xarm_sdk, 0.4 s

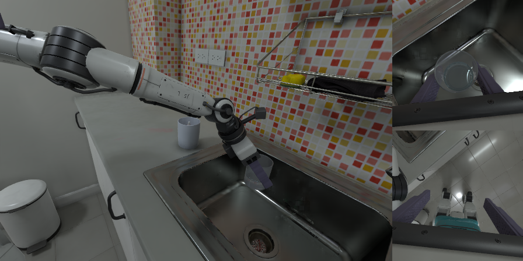R 370 44 555, 0 0 -100, 0 -100 0, 128. L 764 392 191, 58 15 -80, 25 -97 0, 69. Camera 608 -65 537, -10 90 -43, 99 14 5
right.set_servo_cartesian([370.1, 43.6, 555.0, -179.9, 0.0, 0.0])
right.set_gripper_position(850)
left.set_servo_cartesian([763.9, 392.2, 191.3, 179.7, -37.1, 14.8])
left.set_gripper_position(461)

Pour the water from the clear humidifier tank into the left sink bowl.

right.set_servo_cartesian([369.6, 43.5, 555.6, -179.9, 0.0, 0.1])
left.set_servo_cartesian([757.7, 403.3, 181.7, 192.5, -36.0, -2.6])
left.set_gripper_position(426)
